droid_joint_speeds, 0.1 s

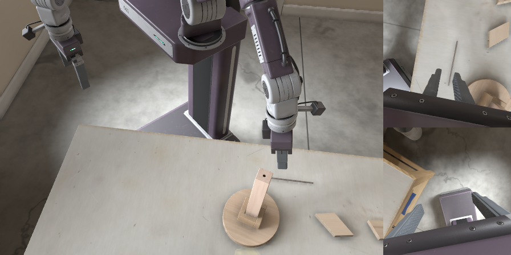R joints -32 40 82 0 59 32, 431 50 106, 0 0 -100, 0 -100 0, 110. L joints 75 38 93 -14 42 69, 137 631 76, -12 17 -98, 73 68 2, 28. Torso joints 684. Camera 627 891 861, -37 -49 -79, -80 60 0

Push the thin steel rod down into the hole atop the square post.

[0.01, -0.01, 0.01, 0.00, -0.01, -0.01, 0.00, 0.29, 0.58, -0.94, 0.64, 0.65, -0.64, 0.74, 0.000]
